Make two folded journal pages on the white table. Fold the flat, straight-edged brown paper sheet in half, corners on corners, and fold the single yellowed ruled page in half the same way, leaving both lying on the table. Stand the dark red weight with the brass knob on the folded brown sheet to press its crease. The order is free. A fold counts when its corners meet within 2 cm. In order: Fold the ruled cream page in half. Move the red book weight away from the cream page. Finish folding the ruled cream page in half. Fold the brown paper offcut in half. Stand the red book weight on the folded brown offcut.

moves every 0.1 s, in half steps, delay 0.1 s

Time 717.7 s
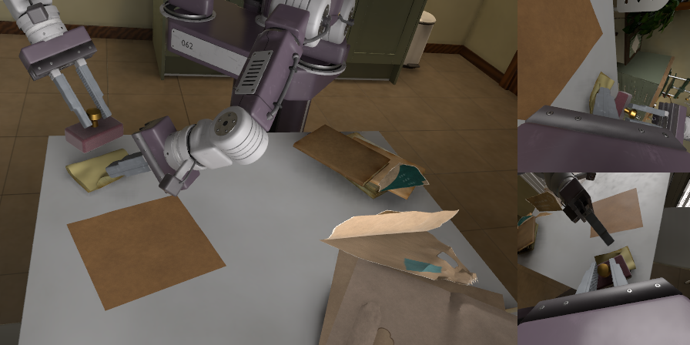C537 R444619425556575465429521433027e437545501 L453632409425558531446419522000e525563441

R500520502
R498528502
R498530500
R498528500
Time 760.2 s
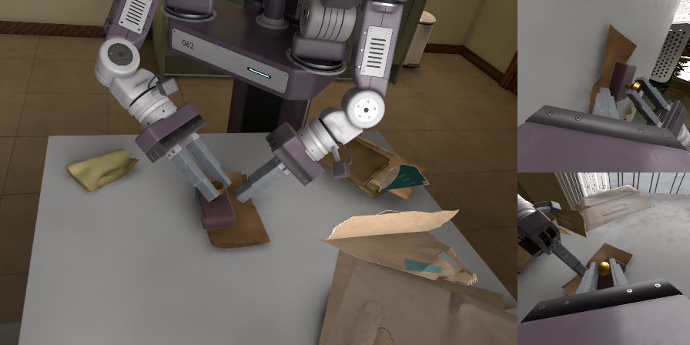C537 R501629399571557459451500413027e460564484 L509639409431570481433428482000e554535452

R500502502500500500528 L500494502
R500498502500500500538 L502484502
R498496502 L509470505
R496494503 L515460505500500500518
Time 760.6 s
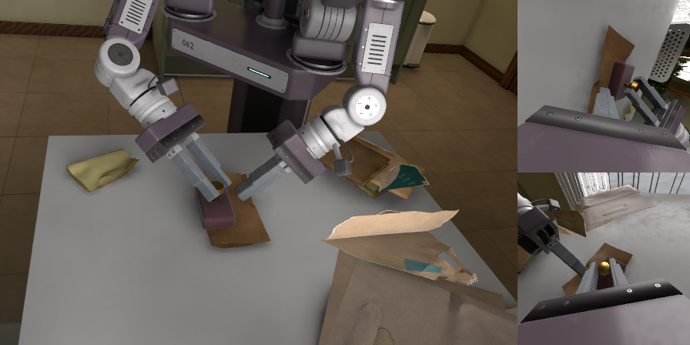C537 R501629399571557459451500413042e460564484 L510637409431570481433428482000e554534452

R489488508 L521452506
R478482516 L526448508498500500524
R465472522 L532448507
R456462530 L534450506500502500511
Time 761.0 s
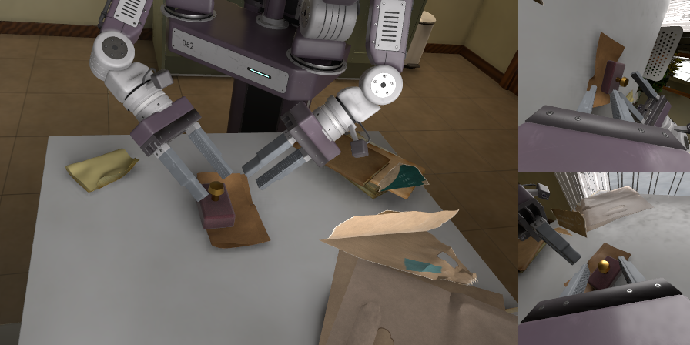C537 R498626400571557459451500413065e458562485 L515627410431569480433428482033e556528459

R459454533 L537454504
R468450538 L540456499500500500511
R479450542500500500500 L542458499
R490452548 L540460499500500500505
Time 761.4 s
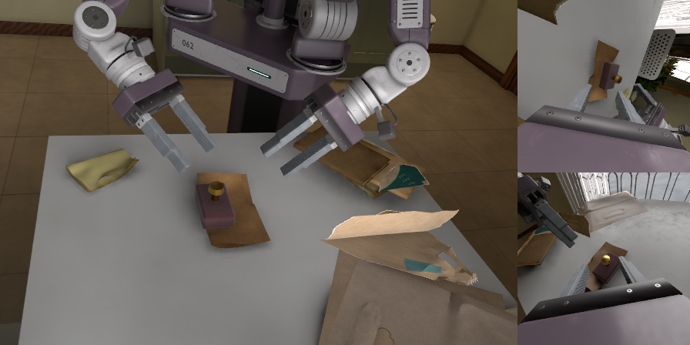C537 R490617407571557459450500413065e454551490 L523618410431569480433428482055e559524465

R499454553 L533466500
R504456556 L522476500
R506458556 L512486500
R507460554
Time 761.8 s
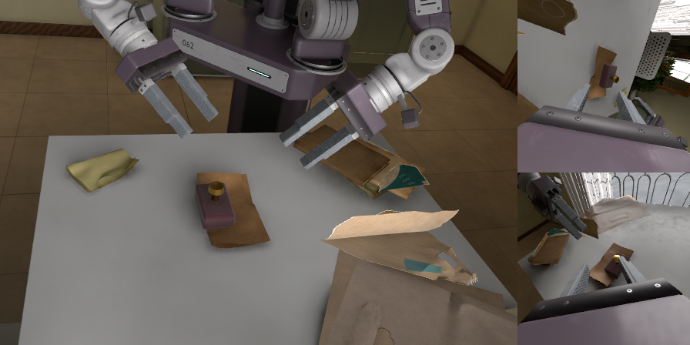C537 R489607418571557458450499414065e454538498 L530612410431570480433428482060e562522469

R506466546
R504476534
R501486518
hold
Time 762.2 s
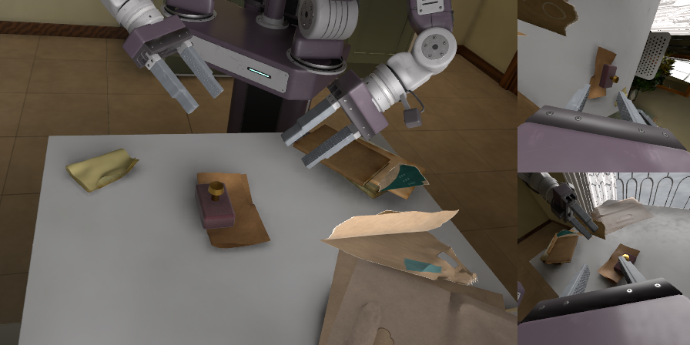C537 R490601426571557459450499413065e456529506 L530612410431569481433428482060e562522469

R501498504
hold
hold
hold
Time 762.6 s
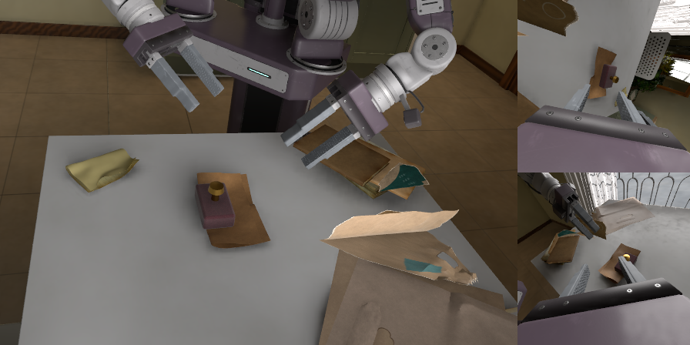C537 R491601426571557459450500413065e456529507 L530612410431569481433428482060e562522469

hold
hold
hold
hold
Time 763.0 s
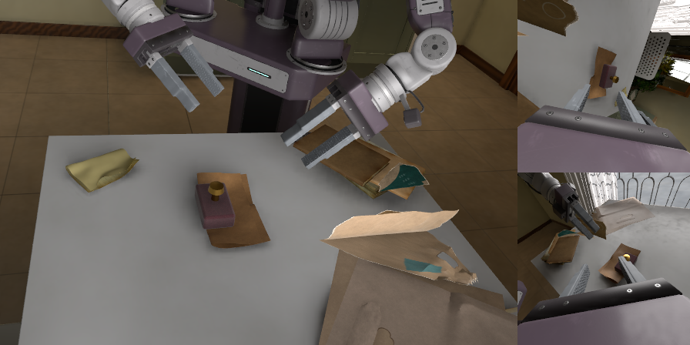C537 R491601426571557459450500413065e456529507 L530612410431569480433428482060e562522469

done
